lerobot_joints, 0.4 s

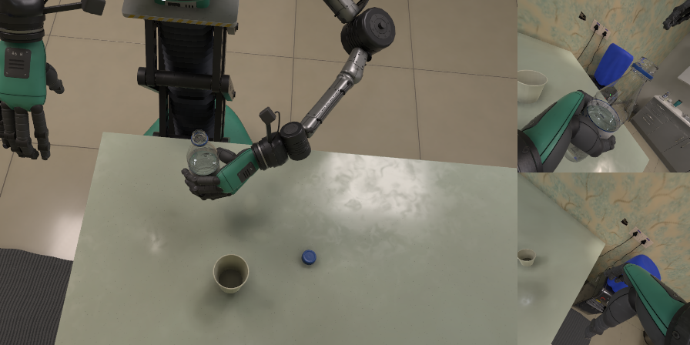R joints 118 30 -84 75 -98 89 -134, 562 -111 400, 0 0 -100, 100 0 0, 96, tips 15 -12 123, 21 106 124, 4 106 125, -13 107 122, -28 104 102. L joints 38 54 -46 98 124 -38 9, 486 84 125, -24 -90 -37, -96 27 -3, 30, tips 15 -17 123, 20 -63 124, 4 -62 125, -13 -72 121, -28 -77 109. Torso joints 402. Camera 982 195 1122, -45 3 -89, -7 100 6
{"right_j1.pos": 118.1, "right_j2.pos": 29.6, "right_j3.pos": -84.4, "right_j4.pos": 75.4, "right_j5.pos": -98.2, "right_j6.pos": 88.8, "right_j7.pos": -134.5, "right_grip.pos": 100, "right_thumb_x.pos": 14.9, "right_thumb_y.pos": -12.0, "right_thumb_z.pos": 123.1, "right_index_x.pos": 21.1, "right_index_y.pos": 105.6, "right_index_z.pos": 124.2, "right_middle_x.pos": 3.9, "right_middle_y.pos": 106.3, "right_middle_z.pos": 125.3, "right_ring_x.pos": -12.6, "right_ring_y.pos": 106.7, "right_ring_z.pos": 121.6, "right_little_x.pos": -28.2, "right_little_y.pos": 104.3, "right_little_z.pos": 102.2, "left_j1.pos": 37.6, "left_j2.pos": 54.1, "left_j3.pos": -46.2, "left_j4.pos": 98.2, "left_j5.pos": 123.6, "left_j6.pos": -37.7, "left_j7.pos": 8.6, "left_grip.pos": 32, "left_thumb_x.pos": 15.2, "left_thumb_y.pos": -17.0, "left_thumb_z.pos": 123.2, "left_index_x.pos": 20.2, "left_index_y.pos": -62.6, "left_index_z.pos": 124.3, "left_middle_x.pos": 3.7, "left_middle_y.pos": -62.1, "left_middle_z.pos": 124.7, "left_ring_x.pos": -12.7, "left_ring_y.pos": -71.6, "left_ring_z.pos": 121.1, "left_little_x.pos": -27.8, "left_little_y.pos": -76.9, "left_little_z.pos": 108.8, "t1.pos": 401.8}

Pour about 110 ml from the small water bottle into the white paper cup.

{"right_j1.pos": 118.1, "right_j2.pos": 29.6, "right_j3.pos": -84.4, "right_j4.pos": 75.5, "right_j5.pos": -98.2, "right_j6.pos": 88.8, "right_j7.pos": -134.4, "right_grip.pos": 100, "right_thumb_x.pos": 14.9, "right_thumb_y.pos": -12.0, "right_thumb_z.pos": 123.1, "right_index_x.pos": 21.1, "right_index_y.pos": 105.6, "right_index_z.pos": 124.3, "right_middle_x.pos": 3.9, "right_middle_y.pos": 106.3, "right_middle_z.pos": 125.3, "right_ring_x.pos": -12.6, "right_ring_y.pos": 106.7, "right_ring_z.pos": 121.6, "right_little_x.pos": -28.2, "right_little_y.pos": 104.3, "right_little_z.pos": 102.2, "left_j1.pos": 41.7, "left_j2.pos": 59.7, "left_j3.pos": -50.2, "left_j4.pos": 100.3, "left_j5.pos": 109.6, "left_j6.pos": -25.5, "left_j7.pos": 18.0, "left_grip.pos": 16, "left_thumb_x.pos": 15.7, "left_thumb_y.pos": -34.5, "left_thumb_z.pos": 121.1, "left_index_x.pos": 20.0, "left_index_y.pos": -49.9, "left_index_z.pos": 120.7, "left_middle_x.pos": 4.2, "left_middle_y.pos": -54.8, "left_middle_z.pos": 121.6, "left_ring_x.pos": -12.4, "left_ring_y.pos": -68.9, "left_ring_z.pos": 120.5, "left_little_x.pos": -27.4, "left_little_y.pos": -75.6, "left_little_z.pos": 108.9, "t1.pos": 401.8}
